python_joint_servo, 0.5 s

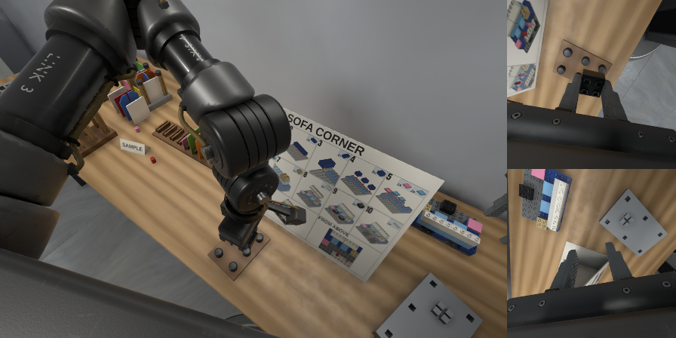R joints 126 53 -123 127 -75 15 57, 420 -359 242, 0 0 -100, -97 -22 0, 42. L joints 106 4 -108 139 -67 -1 -62, 316 83 161, 0 0 -100, -97 23 0, 31. Torso joints 716. Base. Head 15 52. Camera 123 19 645, 59 16 -79, 26 -97 0
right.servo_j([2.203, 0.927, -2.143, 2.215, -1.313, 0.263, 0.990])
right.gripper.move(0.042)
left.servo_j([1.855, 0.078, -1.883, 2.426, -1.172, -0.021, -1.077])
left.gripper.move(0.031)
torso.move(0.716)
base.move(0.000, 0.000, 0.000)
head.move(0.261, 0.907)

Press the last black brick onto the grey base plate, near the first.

right.servo_j([2.203, 0.926, -2.143, 2.215, -1.313, 0.264, 0.991])
left.servo_j([1.898, -0.080, -1.786, 2.338, -1.173, 0.068, -1.211])
left.gripper.move(0.000)
